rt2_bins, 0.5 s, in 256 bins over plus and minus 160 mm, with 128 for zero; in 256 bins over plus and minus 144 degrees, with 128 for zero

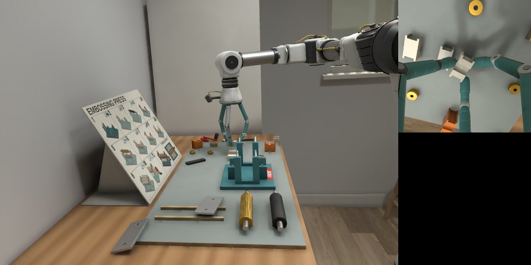R 427 -497 51, 0 1 -100, -37 -93 0, 26, tips 0 -20 200, 17 10 199, -17 10 199. Base. Camera 556 721 379, -1 -97 -23, -100 2 -6

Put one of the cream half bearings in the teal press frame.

0 115 213 178 129 132 134 239 128 128 128 128 128 128 128 128 128 128 128 128
